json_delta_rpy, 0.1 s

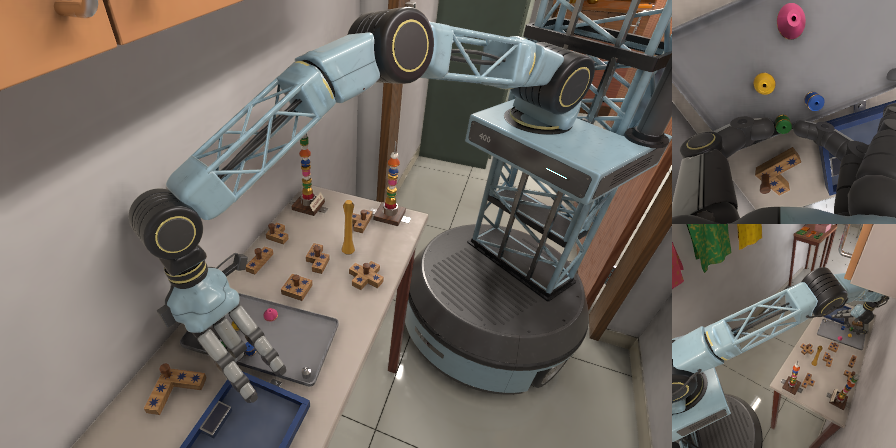R 954 62 707, -7 12 -99, -25 96 14, 23, tips 0 -24 158, 30 125 157, 0 22 160, -30 125 157. Base. Camera 1022 551 1357, -42 -65 -63, -84 55 -1

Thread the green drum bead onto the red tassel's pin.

{"arm": {"grip": 0.13, "thumb": {"thumb_x": 0.0, "thumb_y": 3.7, "thumb_z": 0.0}, "middle": {"middle_x": 0.0, "middle_y": -2.1, "middle_z": 0.1}}}
